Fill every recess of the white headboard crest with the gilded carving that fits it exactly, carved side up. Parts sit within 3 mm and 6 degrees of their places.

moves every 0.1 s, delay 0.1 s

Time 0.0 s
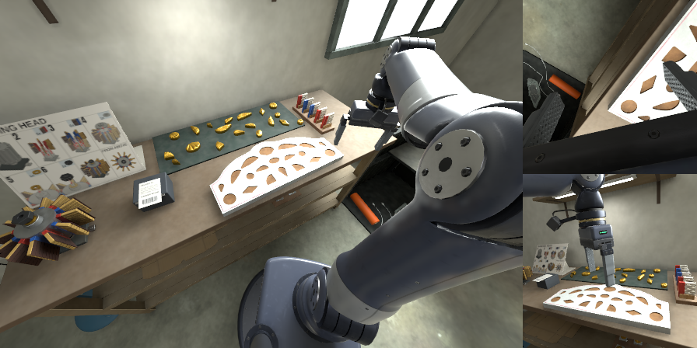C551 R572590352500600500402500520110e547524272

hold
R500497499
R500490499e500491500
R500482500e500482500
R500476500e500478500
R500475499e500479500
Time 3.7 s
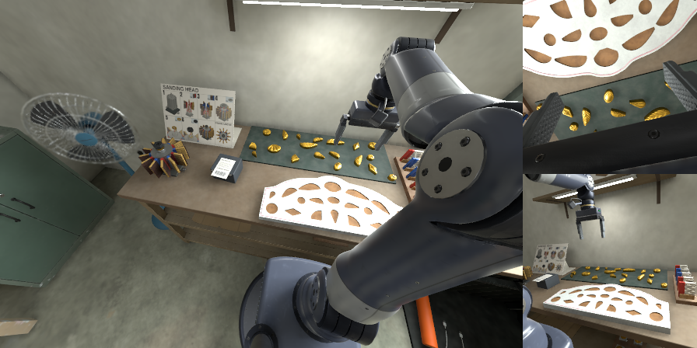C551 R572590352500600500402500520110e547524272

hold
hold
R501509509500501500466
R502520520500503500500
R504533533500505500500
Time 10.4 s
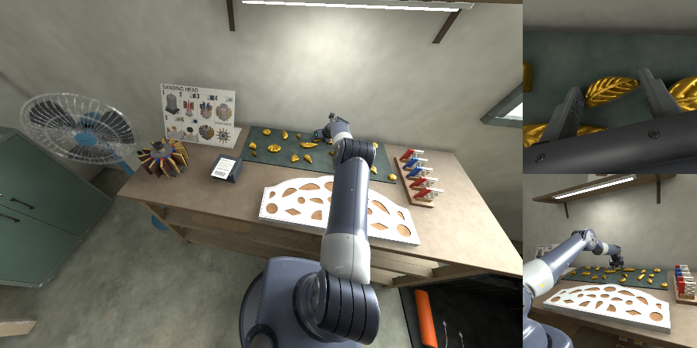C551 R582668451492581558599500514060e566591341

R500500499500500500497
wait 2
R500495499500500500497
R500489499
R500483499
R500480497
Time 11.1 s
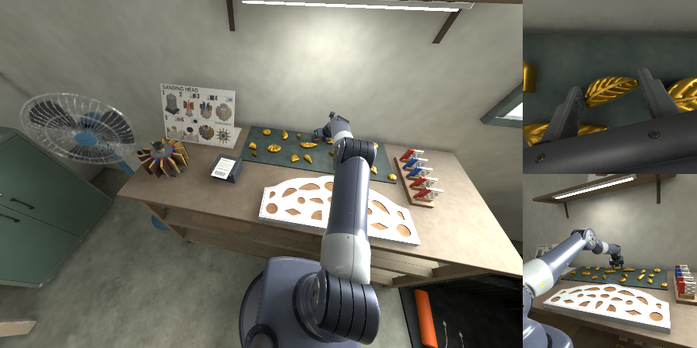C551 R582665451492581558599500514059e565589340

R502477489500501500500
R505477479500502500500
R508483467500503500500
R511490458500503500500
R512494453500504500500
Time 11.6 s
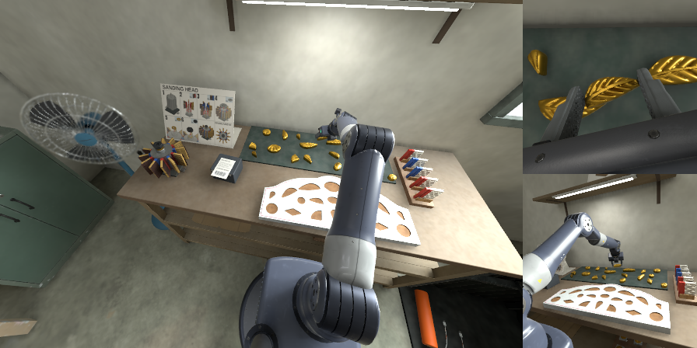C551 R585656438494581558599500510059e566570332

R512495449499504500500
R512496447499504500500
R513496446499505500500
R513497446499505500500
R512498448499505500500
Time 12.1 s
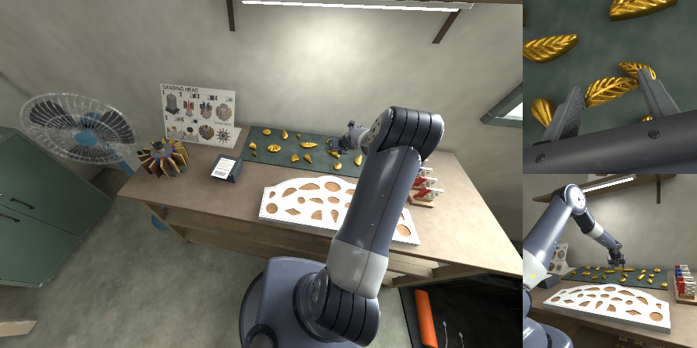C551 R592653410500581558600500501059e568551317

R509498459499504500500
R506498473
R503500487499501500500
hold
R500500499
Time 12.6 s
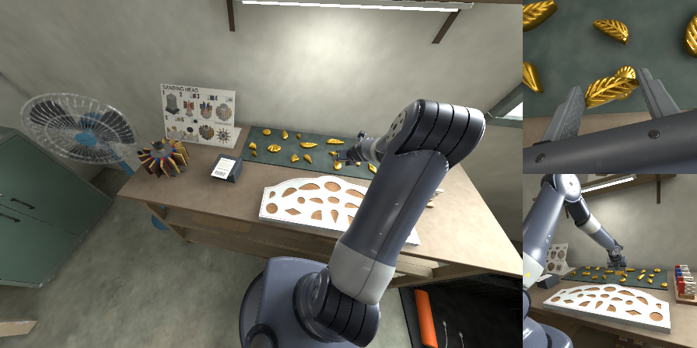C551 R595653397502582558600499497059e568545310

hold
B500501500
B500509499
B501522496
B501531495
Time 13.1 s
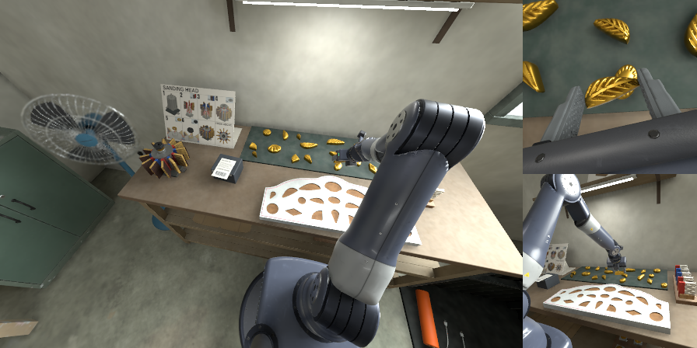C551 R594653398502582557600500497059e567545310

B501529495
B500516497
hold
hold
hold
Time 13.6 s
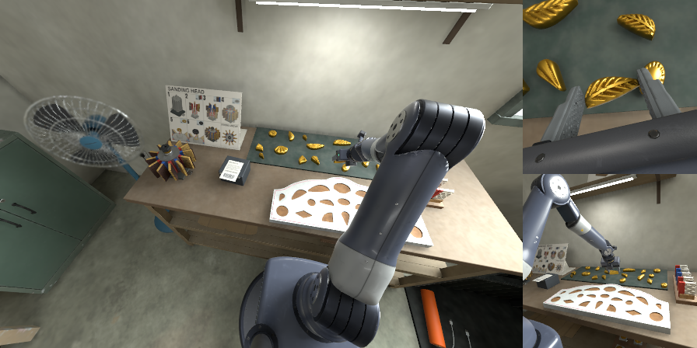C551 R595653397502582557600499497059e568545310

hold
hold
hold
R503499488500501500500
R506498474500502500500
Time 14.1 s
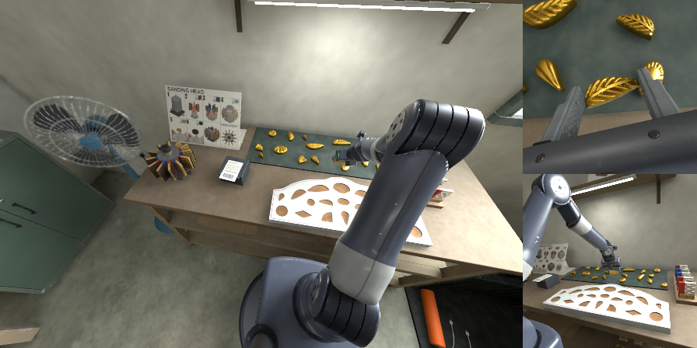C551 R595653396502582557600499497059e568545309

R510497457500503500500
R513497445500504500500
R514497439500505500500
R514497439500506500500
R514498439500506500500
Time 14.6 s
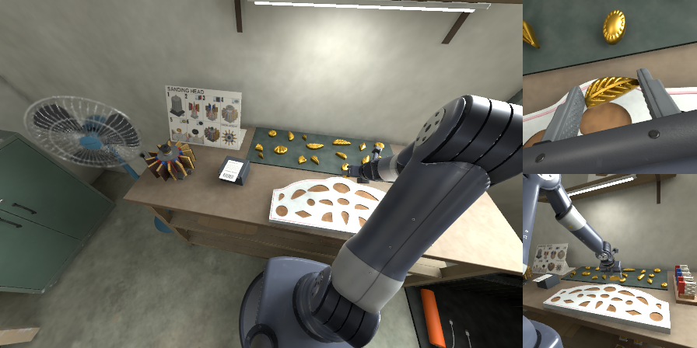C551 R602652368507582557599500489059e569536294

R513500439500506500500
R512505442500506500500
R511510449500505500500
R507513469
R503512489499501500500
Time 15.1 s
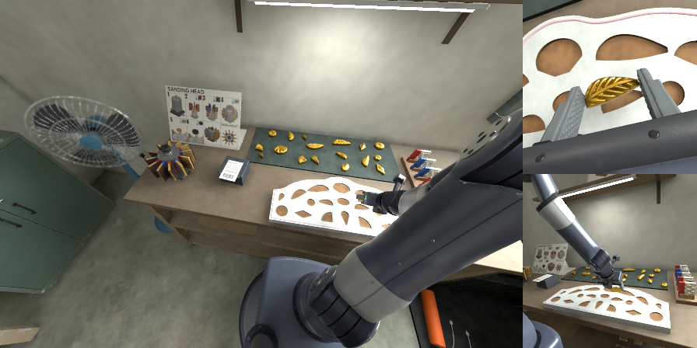C551 R608655341512581557598500480059e572532283

R500508499
R500503500
hold
hold
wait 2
R500500501
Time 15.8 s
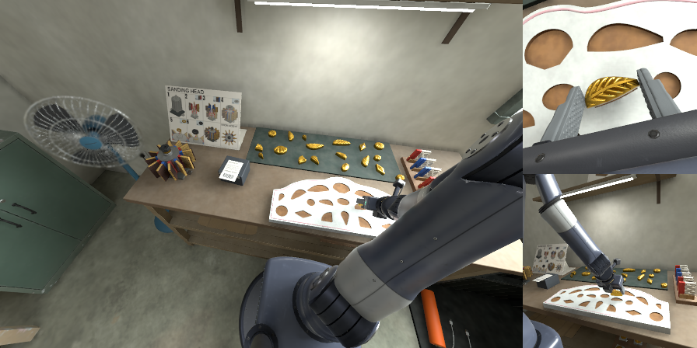C551 R608657341512582556598500479059e574533284

hold
hold
hold
R499504499
R499508499501499500500
R499510499
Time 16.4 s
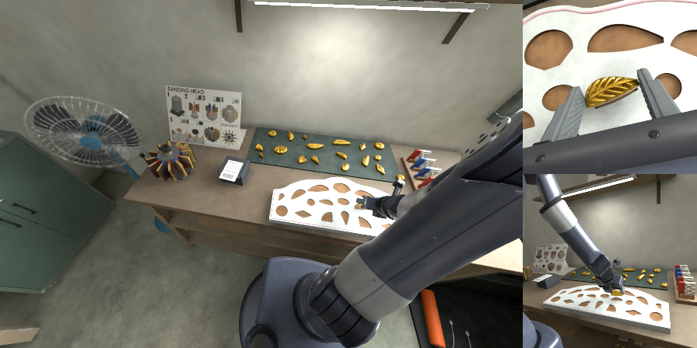C551 R608658341512582557598500479059e574534285

R500509499
R500505499
R500502500
hold
hold
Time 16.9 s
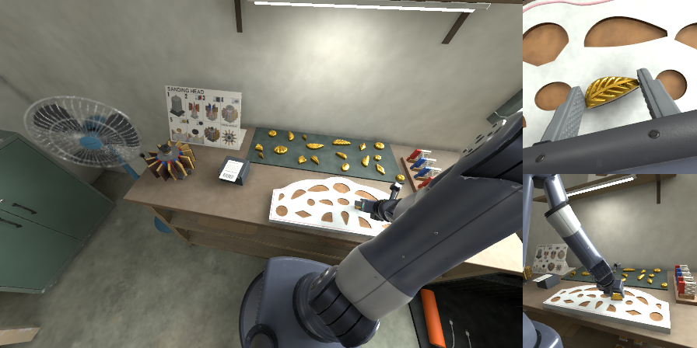C551 R608662341512581557598500480059e578536287

R499501499500500500495
R499503499
R499505500
R500505500
R500506500
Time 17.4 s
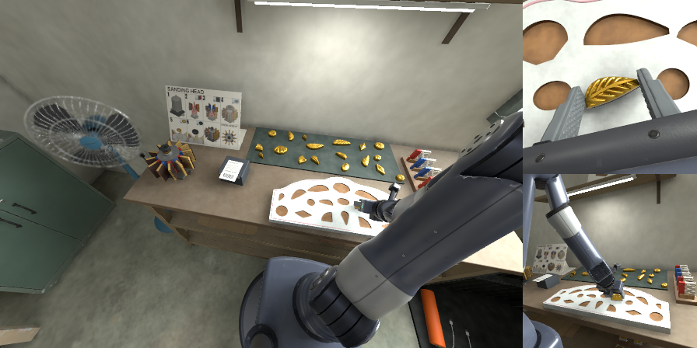C551 R607663341512581557598500480059e579537288

R500506499
hold
R500501500
hold
hold
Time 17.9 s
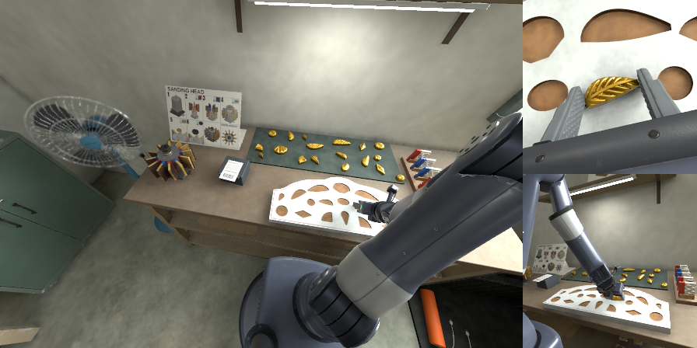C551 R608665341512581557598500480059e580538289

R500501500501500500511
hold
R500500500500500500500
hold
hold
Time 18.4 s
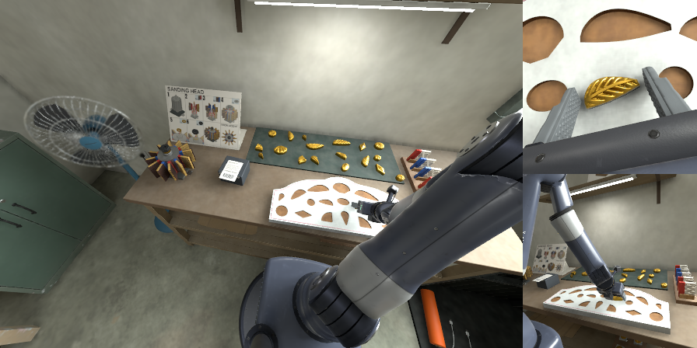C551 R608665341512581558598499480070e580538289

hold
R500496500
R500491500
R500487500
R499485500500499499500
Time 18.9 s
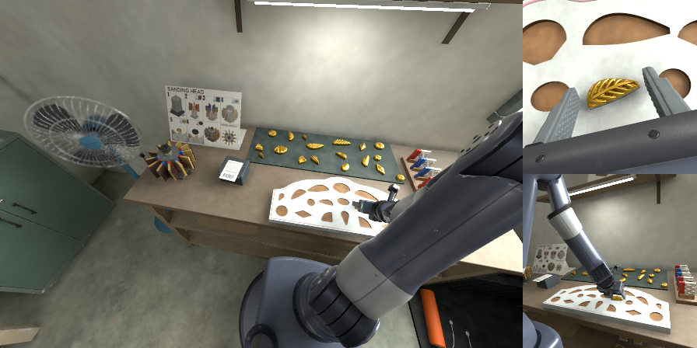C551 R608662341512581558598500480070e578536287

R499484501498494496500
R500483504495488493500
R501487513493483490500
R501492522491479488497
R501496526491476487500
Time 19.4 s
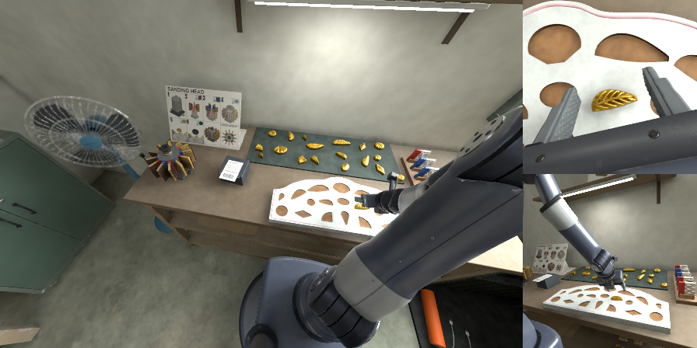C551 R607655345511584553599487501070e572533285

R500498526491473486497
R500499527489469485497
R500499528488466485497
R500500530488462485497
R500500531487458485497
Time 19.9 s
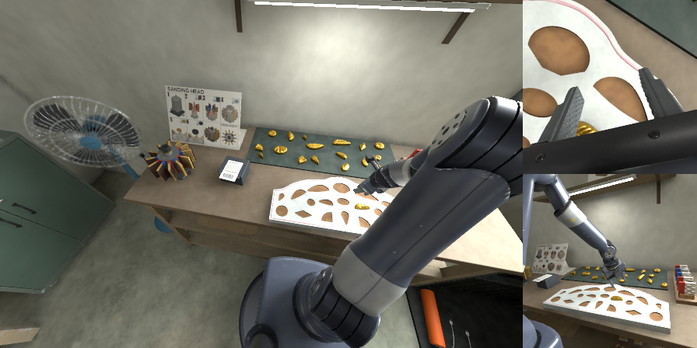C551 R608655362508592539570467564061e571537295

R500501532486456486497
R501501531487456488497
R501501532488455490497
R501501532488455492497
R500502534488454493497
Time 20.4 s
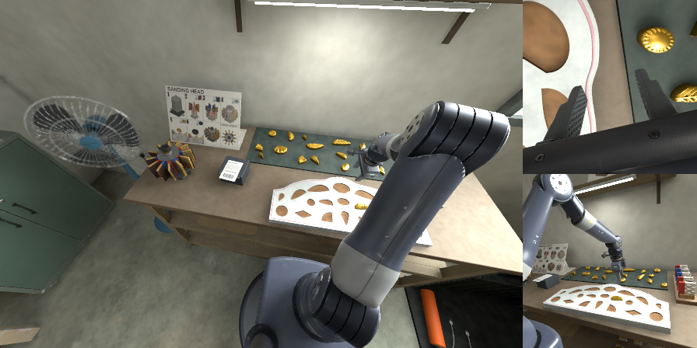C551 R608655380504598519490481598053e573547310

R500503535489455495497
R500505536490456497500
R500508535490459499500
R500512523493469500500
R500515509496479500500
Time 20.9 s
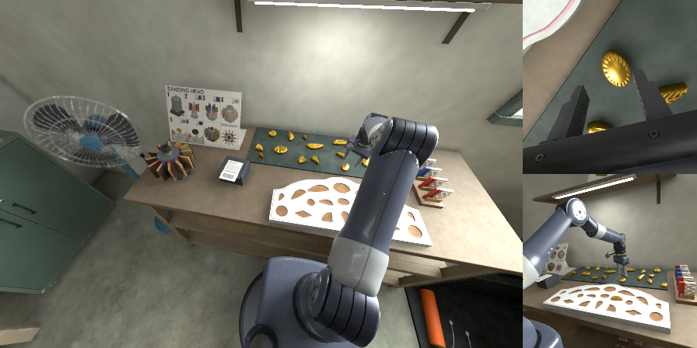C551 R608658396501600502427499568050e575563324

R501509501499489500500
R500502500500497500500
hold
hold
R499505499500501500497
R498510499
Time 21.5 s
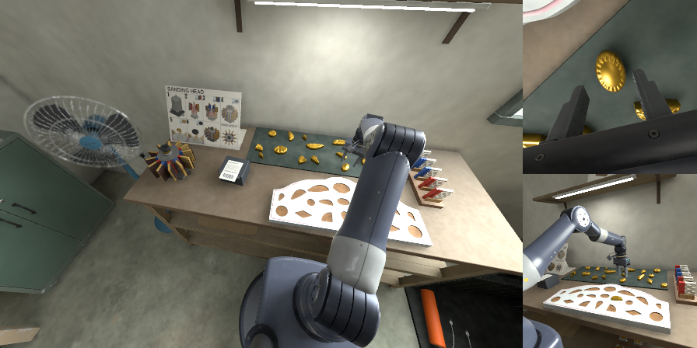C551 R608662398500600500418501557050e576569328

R499514499500501500497
R500514499
R500510499501500500497
R500506499
R500504499500500500497
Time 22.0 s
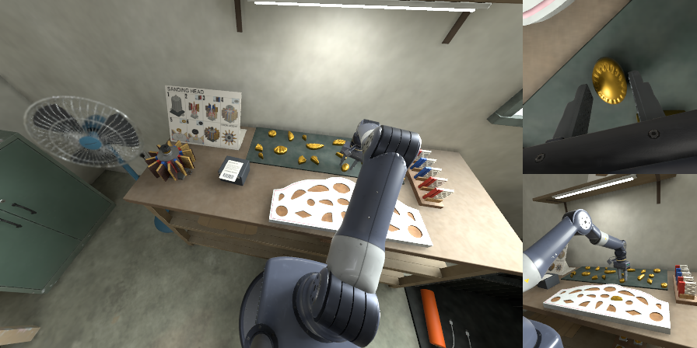C551 R608669398500600500419500558042e576572329

R500503499
R499501499500500500497
hold
R500499500500500500497
hold
